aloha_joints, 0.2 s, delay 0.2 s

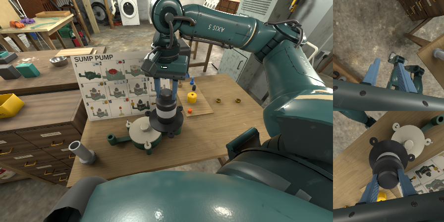R joints 100 54 -80 121 -75 103 -68, 367 -202 230, -1 0 -100, 67 74 -1, 40. L joints 127 83 -101 115 -75 111 -129, 340 391 265, -1 0 -100, 29 -96 0, 36. Torso joints 357. Base. Head -31 47. Camera 99 -41 485, 59 -35 -73, -51 -86 0
[2.209, 1.445, -1.771, 2.009, -1.303, 1.930, -2.245, 0.33, 1.739, 0.935, -1.392, 2.108, -1.315, 1.792, -1.195, 0.36, 0.357, 0.000, 0.000, 0.000, -0.540, 0.817]

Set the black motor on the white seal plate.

[2.210, 1.447, -1.770, 2.013, -1.301, 1.931, -2.243, 0.33, 1.746, 0.671, -1.431, 1.942, -1.347, 1.751, -1.104, 0.27, 0.357, 0.000, 0.000, 0.000, -0.539, 0.817]
